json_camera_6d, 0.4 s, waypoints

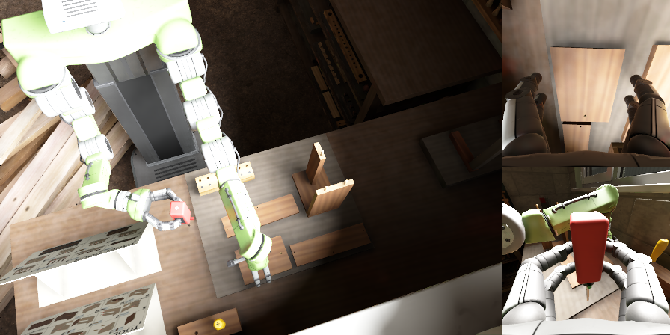R -215 134 1165, 97 21 7, -17 91 -37, 35, tips 18 -23 145, 18 28 147, -18 28 146, -18 -23 145. L 15 310 1306, 2 38 93, -33 -87 36, 126, tips 18 74 146, 18 -74 146, -18 -74 146, -18 74 146. Base. Camera 2208, -2 -38 -92
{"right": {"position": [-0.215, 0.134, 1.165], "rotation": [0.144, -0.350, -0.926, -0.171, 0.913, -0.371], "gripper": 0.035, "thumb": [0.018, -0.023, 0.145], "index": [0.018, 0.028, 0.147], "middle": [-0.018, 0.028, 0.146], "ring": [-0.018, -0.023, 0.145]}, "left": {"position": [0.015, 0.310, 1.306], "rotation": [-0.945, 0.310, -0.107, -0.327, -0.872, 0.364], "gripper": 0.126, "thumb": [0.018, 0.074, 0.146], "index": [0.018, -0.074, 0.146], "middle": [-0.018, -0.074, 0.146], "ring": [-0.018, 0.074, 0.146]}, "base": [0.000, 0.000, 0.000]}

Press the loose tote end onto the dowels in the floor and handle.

{"right": {"position": [-0.215, 0.134, 1.164], "rotation": [0.143, -0.350, -0.926, -0.171, 0.913, -0.371], "gripper": 0.020, "thumb": [0.019, 0.015, 0.124], "index": [0.016, -0.026, 0.114], "middle": [-0.020, -0.026, 0.114], "ring": [-0.019, 0.026, 0.110]}, "left": {"position": [0.017, 0.322, 1.339], "rotation": [-0.945, 0.310, -0.107, -0.327, -0.872, 0.364], "gripper": 0.126, "thumb": [0.018, 0.074, 0.146], "index": [0.018, -0.074, 0.146], "middle": [-0.018, -0.074, 0.146], "ring": [-0.018, 0.074, 0.146]}, "base": [0.000, 0.000, 0.000]}
